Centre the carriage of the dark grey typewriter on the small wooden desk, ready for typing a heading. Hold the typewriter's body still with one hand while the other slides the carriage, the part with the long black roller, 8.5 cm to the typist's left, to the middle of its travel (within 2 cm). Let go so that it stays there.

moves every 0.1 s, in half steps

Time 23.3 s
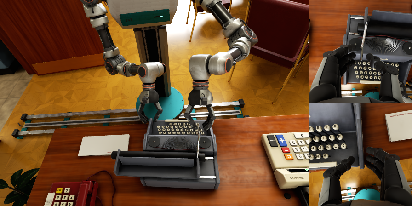C550 R472699391495582443400500508027t500477645i523522646m500522646r477522646e421682481 L526671359495581442400500508024t500523644i523481646m500481646r477481646e585642452

R498516488t500505500i500496500m500496500r500496500 L499516490t500497500i500504500m500504500r500504500
R500512494t500504500i500496500m500496500r500496500 L499512492t500497500i500504500m500504500r500504500
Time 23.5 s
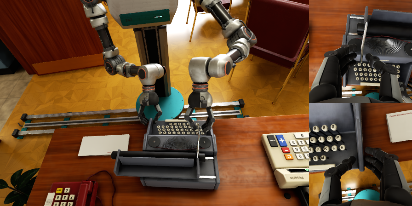C550 R472701389495582443400500508022t500480645i523519646m500519646r477519646e421682480 L525673358495581442400500508020t500521644i523483646m500483646r477483646e585643452

R501506496t500504500i500496500m500496500r500496500 L501508496t500497500i500504500m500504500r500504500
Rt500504500i500496500m500496500r500496500 Lt500497500i500504500m500504500r500504500
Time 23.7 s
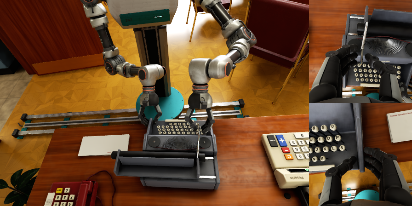C550 R472702389495582443400500508017t500482645i523517646m500517646r477517646e421682480 L525674358495581442400500508016t500520644i523486646m500486646r477486646e584643452

Rt500504500i500496500m500496500r500496500 L500500500t500497500i500504500m500504500r500504500
Rt500504500i500499500m500501500r500501500 Lt500497501i500504500m500504500r500504500
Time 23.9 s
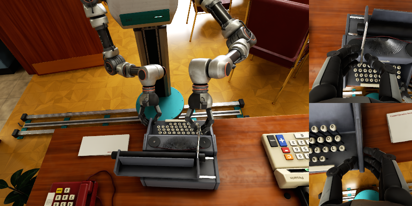C550 R472702389495582443400500508014t500484645i523516647m500516647r477516647e421682480 L525674358495581441400500508012t500518644i523488646m500488646r477488646e584643452

Rt500504500i500501500m500501500r500501500 Lt500497501i500504500m500504500r500504500
Rt500504500 Lt500496500i500504500m500504500r500504500
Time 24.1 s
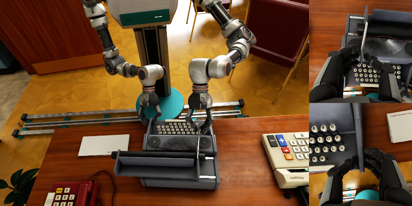C550 R472702389495582443400500508014t500486645i523517647m500517646r477517646e421682480 L525674358495581441400500508009t500517645i523490646m500490646r477490646e584643452

Rt500503498i500497499m500497499r500497499 Lt500495500i500505500m500505500r500505500
Rt500512494i500490497m500492497r500491497 Lt500495500i500505500m500505500r500505500
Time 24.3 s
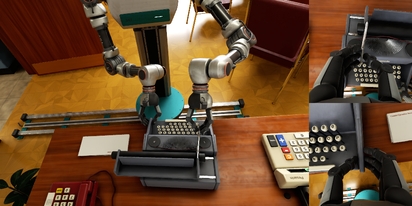C550 R472702389495582443400500508012t500487644i523516646m500517646r477517646e421682480 L525674358495581441400500508004t500514645i523493647m500493647r477493647e584643452

Rt500521488i500485494m500487495r500486495 Lt500495500
Rt500523487i500485494m500486495r500486495 L504500499t500493497i500503498m500504498r500503498
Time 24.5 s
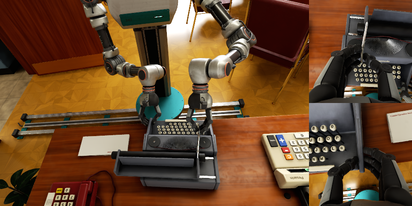C550 R472702389495582443400500508009t500488644i523515646m500515646r477515646e421682480 L525674358495581441400500508002t500513645i523494647m500494647r477494647e584643452

L514500498t500483491i500508495m500508495r500508495
L528500497t500475485i500513493m500513493r500513493
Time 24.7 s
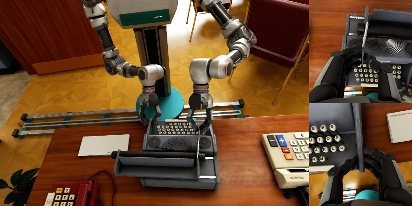C550 R472702389495582443400500508009t500488644i523514646m500515646r477515646e421682480 L526674358494581442400500509000t500514645i523496645m500496645r477496645e585643452

L547500495499500498500t500474485i500510495m500510495r500510495
Rm500488496 L565500494i500508496m500508496r500508496
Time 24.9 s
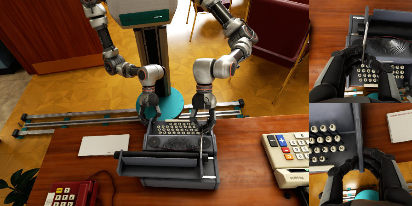C550 R472702389496582443400500508009t500487644i523514646m500514646r477514646e421682480 L530674357495581442400500509000t500514645i523497645m500497645r477497645e587642453

L573500493
L573500493
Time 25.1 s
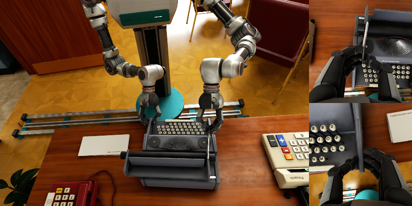C550 R472702389495582443400500508009t500487644i523514646m500514646r477514646e421682480 L537674357495581442400500509000t500514645i523497645m500497645r477497645e590641455

L572498494
L563498494
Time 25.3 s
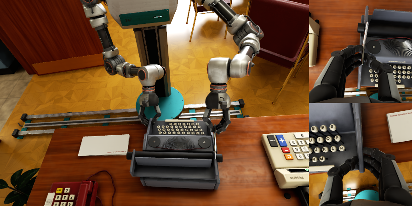C550 R472702389495582444400500508009t500487644i523514646m500514646r477514646e421682480 L543674356495581442400500509000t500514645i523497645m500497645r477497645e593640457

L551500496
L537500497
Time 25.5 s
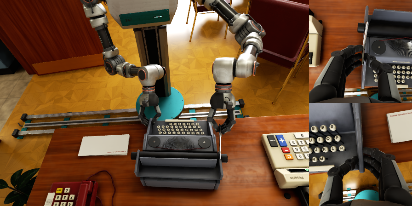C550 R472702389495582443400500508009t500488644i523514646m500514646r477514646e421682480 L547674356495581442400500509000t500514645i523497645m500497645r477497645e595640459

hold
hold
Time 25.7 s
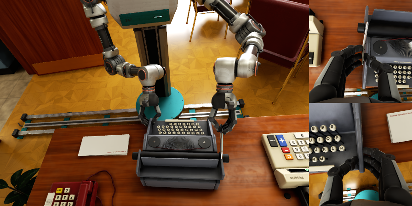C550 R472702389495582443400500508009t500487644i523514646m500514646r477514646e421682480 L547674356495581442400500509000t500514645i523497645m500497645r477497645e596640459

hold
Rt500513494i500492498m500493498r500493498 L506498500t500485493i500504498m500504498r500504498
R501496502t500501500i500499500m500499500r500499500 L503498503t500499500i500501500m500501500r500501500
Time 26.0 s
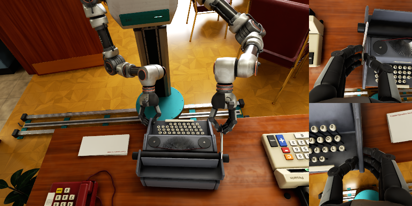C550 R472702389495582443400500508009t500487644i523514646m500515646r477515646e421682480 L547674356495581442400500509000t500514645i523496645m500496645r477497645e596640459

R500490506t500499500i500501500m500501500r500501500 L502490508t500501500i500499500m500499500r500499500
R500480515t500499500i500501500m500501500r500501500 L503480516t500501500i500499500m500499500r500499500
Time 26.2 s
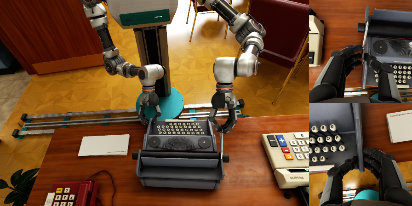C550 R472701389495582444400500508012t500486644i523516647m500516647r477516646e421682480 L547673357495581442400500509002t500516646i523496645m500496645r477496645e596639459

R502462527498500501500t500499499i500502499m500502499r500502499 L504462526498500501500t500501499i500498499m500498499r500498499
R505448536496500501500t500498499i500502499m500503499r500503499e504502507 L505450536496500501500t500502499i500497500m500497500r500497500e525490517
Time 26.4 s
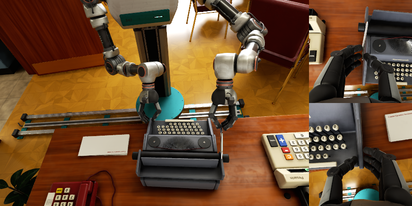C550 R472697392495582443400500508013t500485644i523516646m500516646r477516646e421683482 L548670359495581441400500508004t500517645i523495645m500495645r477495645e598638461

R505440542494500502500t500491500i500508500m500508500r500508500e503504510 L504442545494500500500t500507499i500488501m500488501r500488501e529490524
R504438545490500501500t500485501i500514501m500513501r500513501e504506513 L505438547490500501500t500512500i500482502m500482502r500482502
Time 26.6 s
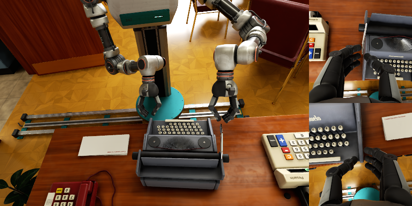C550 R472691397495581441400500508019t500483644i523519646m500519646r477519646e421683483 L548663364495579439400501508010t500519645i523491645m500491645r477492645e601637463

R505434547488500502500t500480501i500518501m500517501r500517501e506504513 L505434549488500502500t500516500i500481501m500481501r500481501
R505432547488500502500t500479500i500519500m500519500r500519500e507502510 L503434549488500502500t500518500i500480501m500480501r500480501
